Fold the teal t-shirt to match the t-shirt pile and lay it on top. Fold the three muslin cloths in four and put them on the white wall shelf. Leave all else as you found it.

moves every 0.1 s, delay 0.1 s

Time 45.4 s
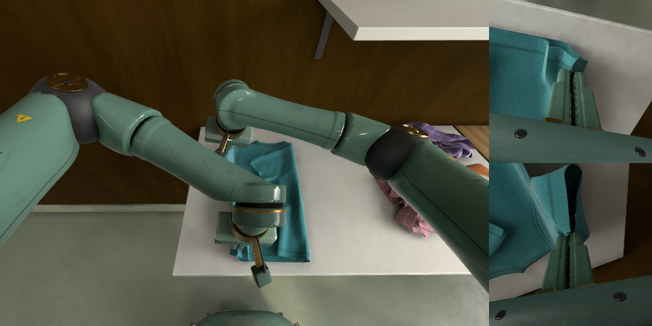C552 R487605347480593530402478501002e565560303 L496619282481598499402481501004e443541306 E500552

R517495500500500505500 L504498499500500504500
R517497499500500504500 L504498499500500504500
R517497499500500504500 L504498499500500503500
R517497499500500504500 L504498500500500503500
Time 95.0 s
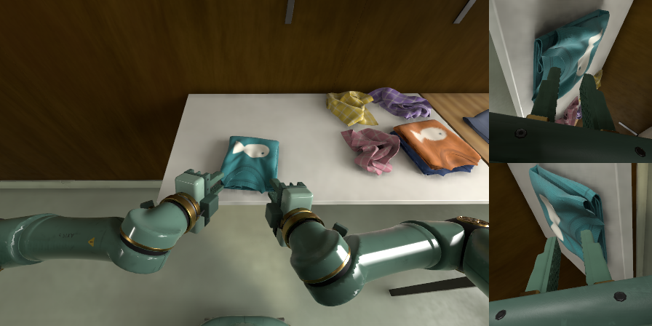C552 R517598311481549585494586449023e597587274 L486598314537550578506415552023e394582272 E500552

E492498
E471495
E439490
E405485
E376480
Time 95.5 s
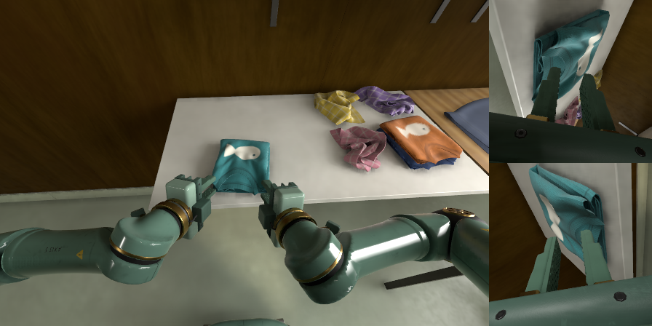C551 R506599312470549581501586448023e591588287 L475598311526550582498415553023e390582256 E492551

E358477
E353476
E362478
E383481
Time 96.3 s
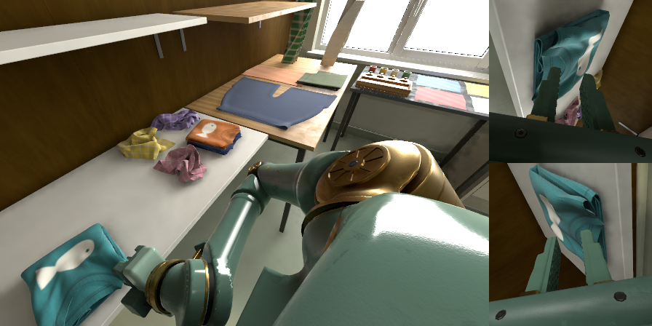C542 R439602282417549524542586470023e510591335 L421601257450550570457415530023e414585155 E439542

hold
hold
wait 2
E504500
E523502
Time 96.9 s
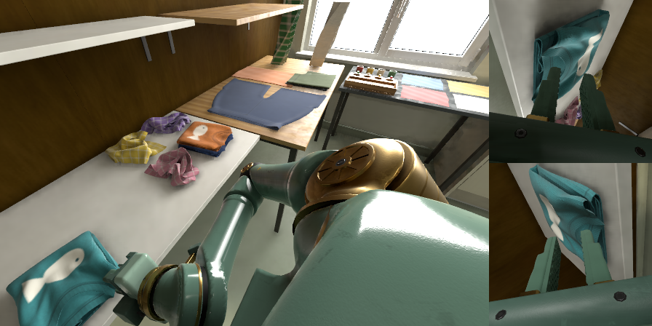C542 R438602281416549523542586470023e509591335 L421601256449550570457415530023e415585154 E438542

E553505
E588508
E619511
E639513
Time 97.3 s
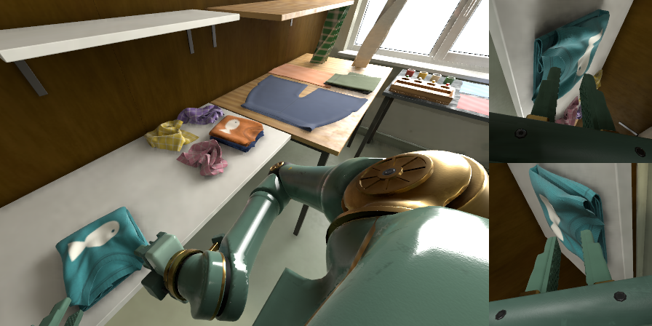C543 R456601297427549547532586459023e539590328 L432600278471550581467415541023e397584183 E455544

E648514
E642514
E622512
E591509
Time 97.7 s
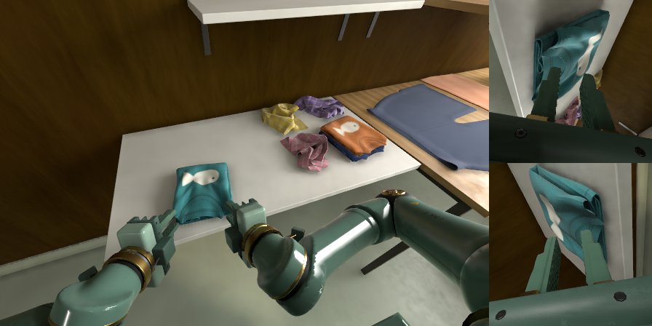C547 R502600311465549580504586448023e588589290 L471599309522550584496415552023e388583249 E489547

E555505
hold
hold
hold
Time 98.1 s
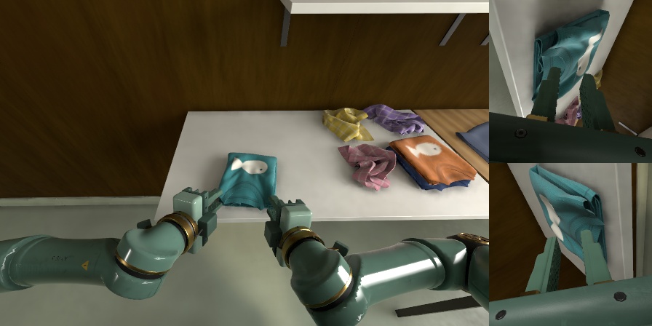C548 R517600310481549585494586449023e597589273 L486599313537550578506415552023e394583270 E500548

hold
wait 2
R500497507497499500504 L501497507497500500505
R501494516494499500500 L502494516494499501500
R503492528491499500494 L504492527491498502494
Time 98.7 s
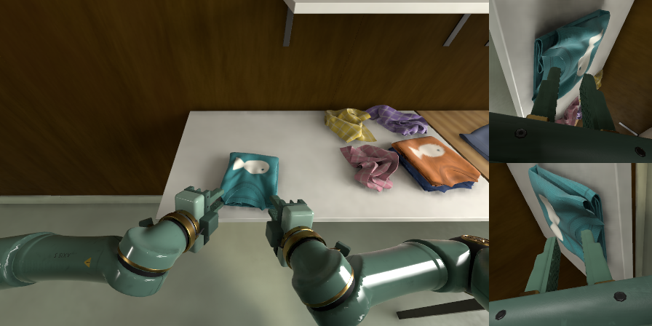C548 R517599312481552583494584446027e598586275 L486598315537552576506416555028e395581273 E500548

R504492534489499500488 L505493533489497502488
R503491537487499500500 L505493535488497501500
R503493536487499501495e505472518 L505494535488498501494
R503494535487498501500e504474515 L505495535487498502500
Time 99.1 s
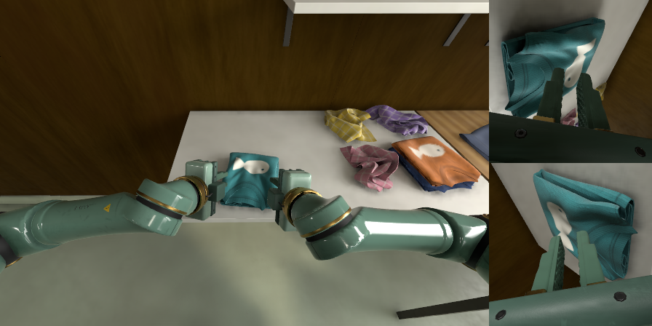C548 R518597324480563575495576435015e600579280 L488596327533563570506425565016e399577280 E500548

R504496534487498501500e501478513 L505496534487497502500
R504498534486499500500 L505498533487498502500
R503501534486500500497 L505501534486498502500
R503503536486501500500 L506504536486499502500
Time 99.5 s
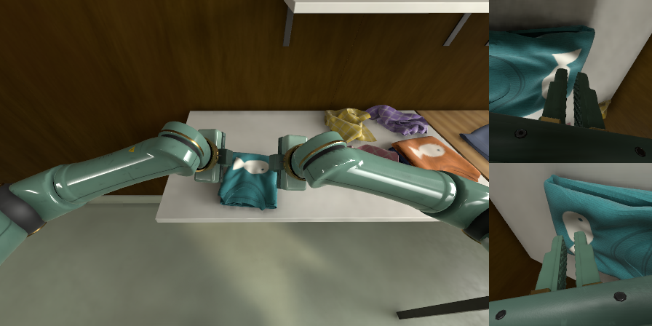C548 R520595340478578559496560420005e599568288 L491595343529578556506440580009e409568291 E500548

R503507536485501500500 L507506537486499502497
R504510536485501499500 L506509537486499502500
R503512535485501499495 L506511535485499502495
R503513530486501499500 L505513530485499502500
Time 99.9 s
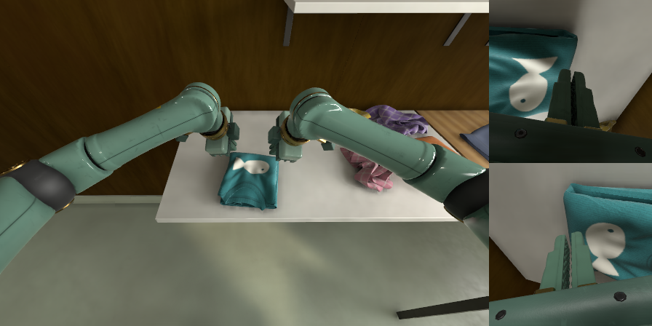C548 R521598355479589541495541409000e590563294 L493598359526589538506459591000e423563298 E500548

R503514524486501499500 L504514525486499503500
R502514516488500499500 L502514517489499503500
R501515510491500499500 L502514510491500502500
R501516506494500500500 L500515506494500501500
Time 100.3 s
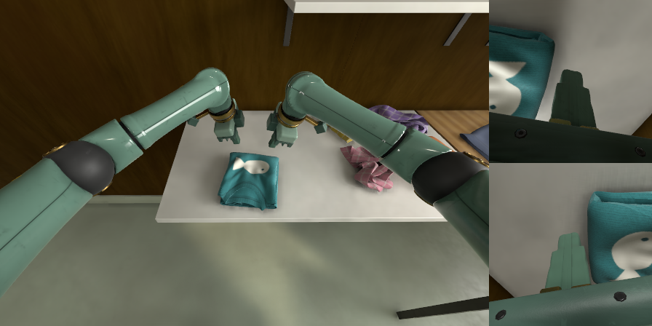C548 R521604364480595523495522403000e579561298 L495604368523595520506478597000e438558302 E500548

R500516504496501500500 L500517504496500501500
R500517503497500500500 L500518502497499501500
R500518502498500499500 L500518501498500500500
R500515500498500500500 L500515501499500500500
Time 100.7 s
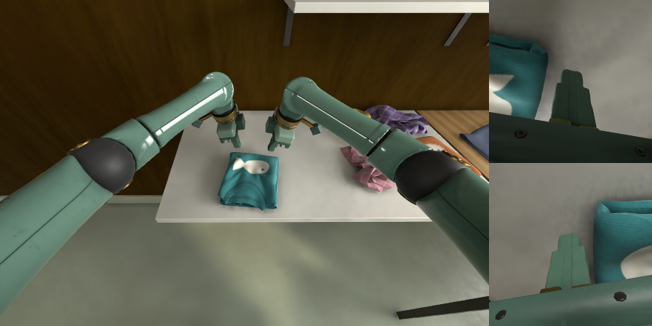C548 R521611366480597516495516401000e575563299 L496611370522597514506485599000e445559301 E500548

R500511500 L500511500499500500500
R501505500 L500505500
hold
R500499499
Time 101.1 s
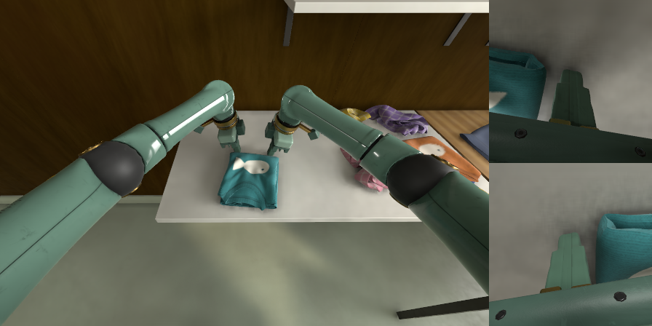C548 R521615367480597515494514401000e574564298 L496615370522597512506486599000e447560301 E500548

hold
hold
R500499499 L500499498
R500499497 L500499496
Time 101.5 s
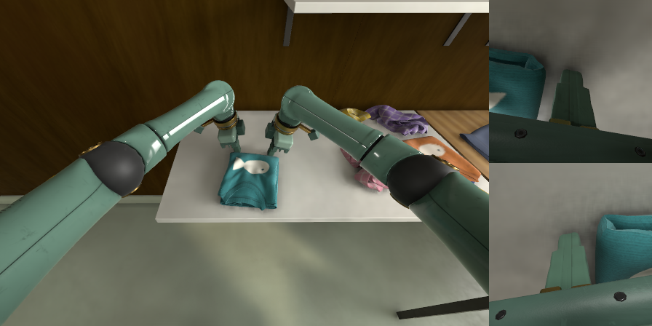C548 R521615367480597515494514401000e574564298 L496615370522597512506486599000e446560301 E500548

R500499496 L501499493
R501499495 L501499492
R501499495 L500499491
R501500494 L500500491
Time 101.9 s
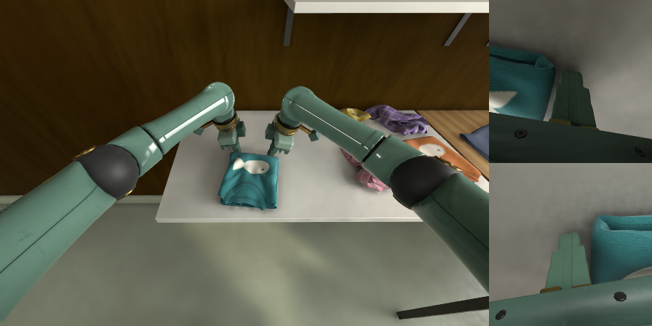C548 R522615365480597515494514401000e576565298 L496615367522597513506486599000e443562301 E500548

R501500494 L501500491
R501499495 L501499491
R501499496 L501499493
R500499496 L500499495
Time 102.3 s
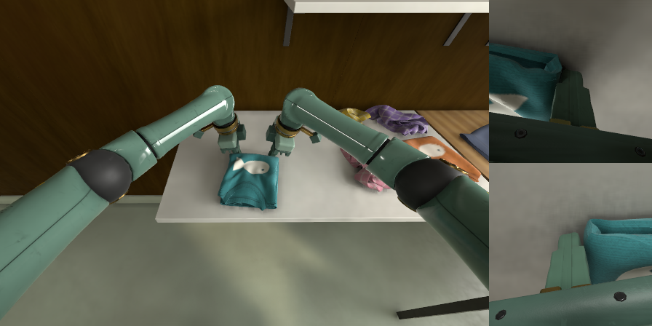C548 R522615363480597515494514401000e578566297 L496615364522597513506486599000e439564300 E500548

hold
R500499499 L500499498
hold
hold
hold
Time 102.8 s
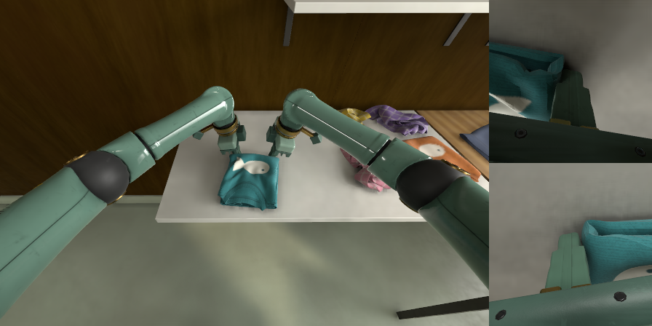C548 R522615363480597515494514401000e578566297 L496615363522597512506486599000e439564300 E500548

B499500500
B498500500
B496500500
B495500500
B494500500
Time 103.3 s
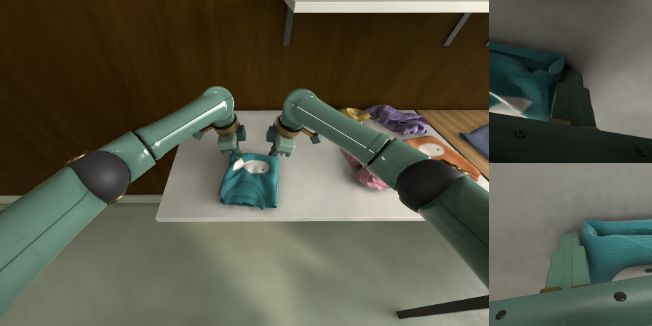C548 R522615363480597515494514401000e578566297 L496615363522597512506486599000e439564300 E500548

B493500500
B491500500
B490500500
B490500500
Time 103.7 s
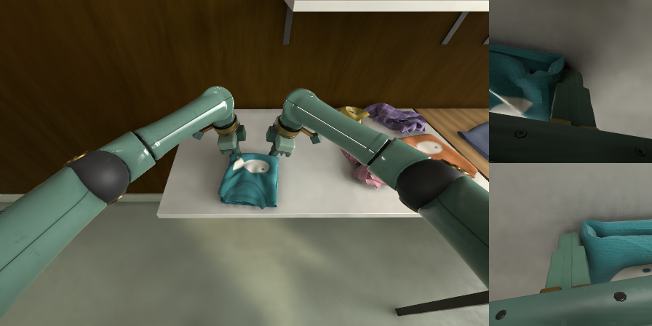C548 R522615363480597515494514401000e578566296 L496615363522597512506486599000e439564299 E500548

B490500501
B489500501
B489500500
B489500500
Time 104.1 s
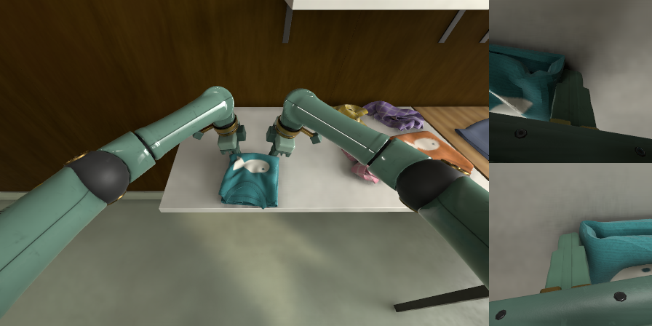C548 R522615363480597515494514401000e578566296 L496615363522597512506486599000e439564299 E500548

B490500500
B490500500
B491500500
B491500500
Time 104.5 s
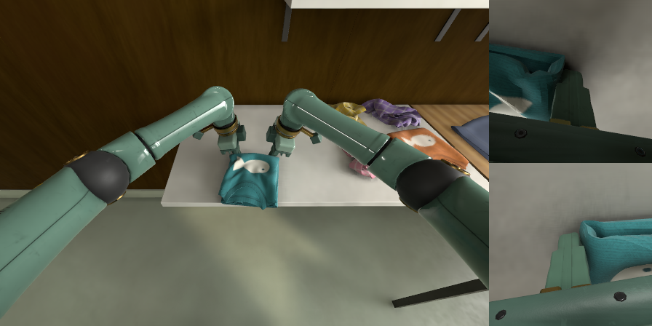C548 R522615363480597515494514401000e578566297 L496615363522597512506486599000e439564299 E500548

B493500500
B494500500
B495500500
B496500500
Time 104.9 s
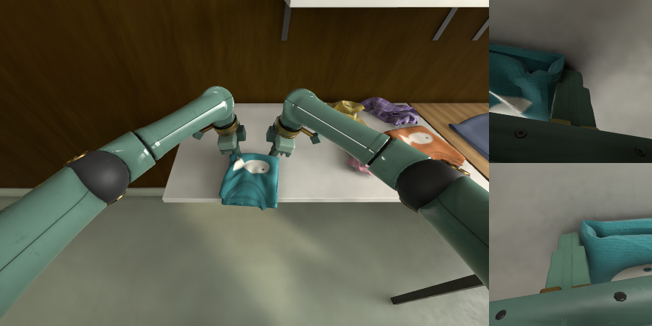C548 R522615363480597515494514401000e578566297 L496615363522597512506486599000e439564300 E500548

hold
hold
hold
hold
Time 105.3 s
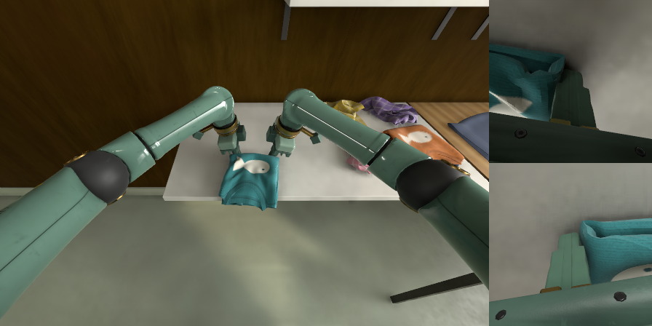C548 R522615363480597515494514401000e578566297 L496615363522597512506486599000e439564300 E500548

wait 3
R500499499 L500499498
R500499498 L500499497
R500499497 L500500495
R500500496 L500499494
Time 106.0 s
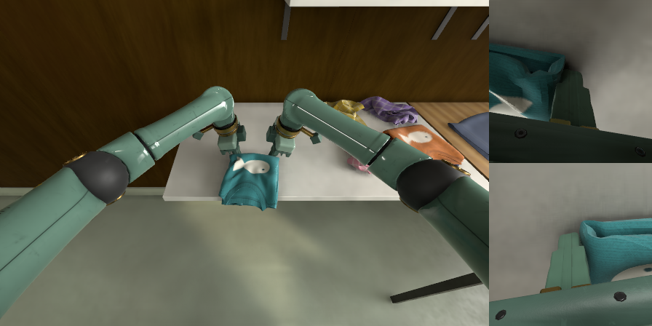C548 R522615362480597515494514401000e579566297 L496615363522597512506486599000e438564300 E500548

R500500496 L500499493
R500499496 L500499493
R500499496 L500500493
R500499496 L500500493
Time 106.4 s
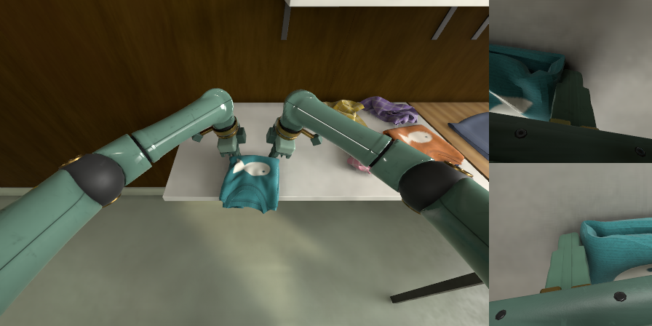C548 R522615361480597515494514401000e580566296 L496615360522597513506486599000e435565299 E500548

R500499497 L500500494
R500499498 L500499496
R500499501500499500500 L500498500500499500500
R500497503500498500500 L500497503500498500500
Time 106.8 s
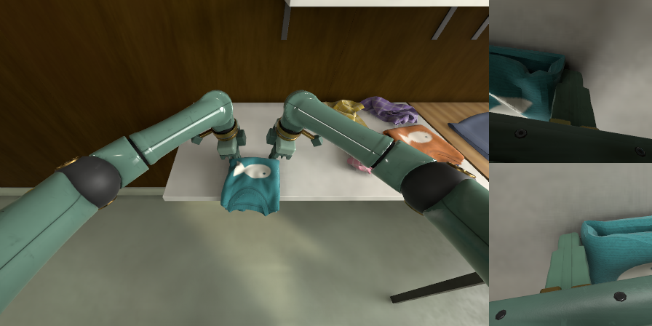C548 R522615360480597515495514401000e580566296 L496615358522597513506486599000e434566299 E500548

R500493504500497500500 L500493504500497500500
R500488503501497500510 L500488503501496500510
R500480501505498500507 L499480501505497500507
R500473498509499500508 L498473499509499499500
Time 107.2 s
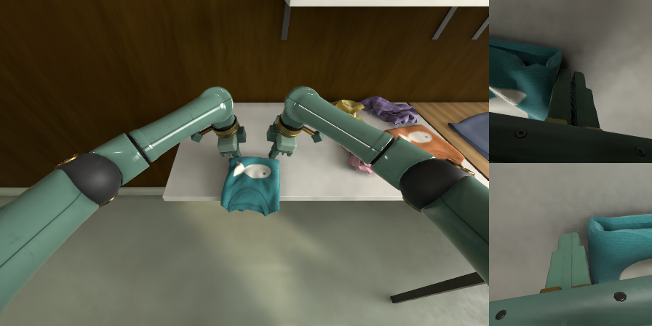C548 R522612362479597515498515401010e580564297 L496612360521597515501485599009e433564300 E500548

R500470495511499501500 L498470497511500499506
R500472493511499501506 L497472494511500499512
R499479491512499501500 L497479493512500499500
R498487488514500501506 L496487490514501499506
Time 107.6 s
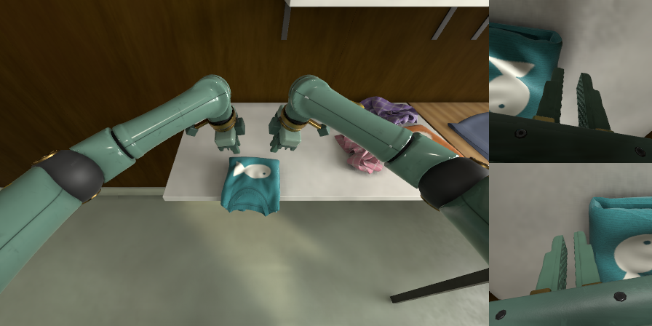C548 R522600360478593530499531405016e588563295 L495600358522593530501469595016e424563299 E500548

R497492483515500501500 L496492486515501499500
R497493479516499501506 L495494482516501499506
R497493476516499501500 L495494478516501499500
R496495473515499500506 L495495475516501500506
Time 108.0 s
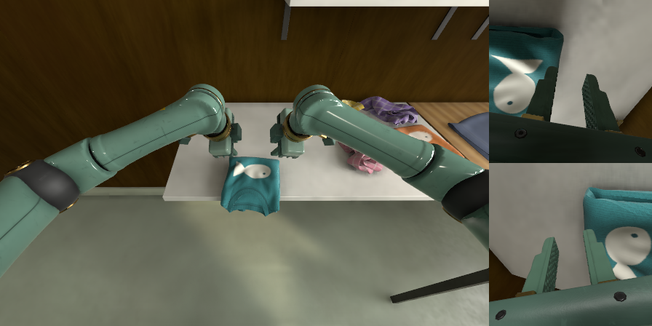C548 R521597353477583550499551414028e597567289 L493597352524583549501449586028e414567294 E500548

R496496471515499500500 L495495473515500500500
R496497470516499500506 L495496472515500499507
R496497469516500501500 L495498470516501499500
R497497469516500501506 L495499470516501500505
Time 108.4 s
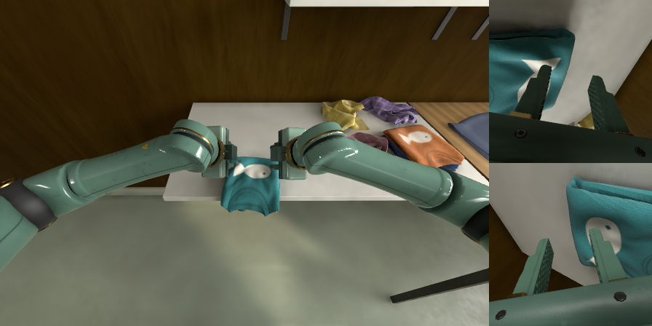C548 R520595341476570568500570428040e602573283 L491595341525570567501431572041e407573288 E500548

R498499470515499501500 L495499471516501500500
R499500471516499500503 L496499472516500500503
R499502469516500500500 L496502470516500500500
R500503467516500500504 L496504468516500500504
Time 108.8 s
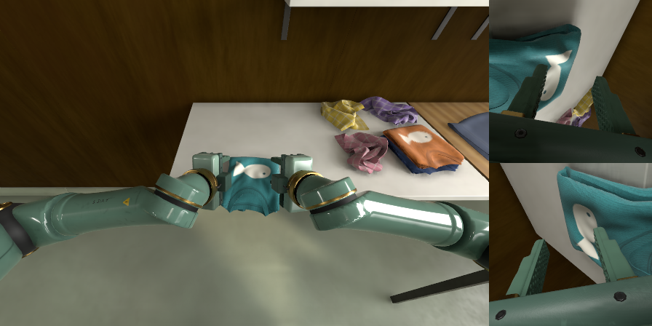C548 R519595328475552581500584446049e604581274 L489595329526553581501416554049e403581280 E500548

R501505466516500500500e504518478 L496506466516500500500
R502507466516500499503e504516478 L497508466516500500503e495517479
R502509469516500499500e503515478 L497510468516500500500e496514481
R501510474516500500500e502513480 L497510473516500500500
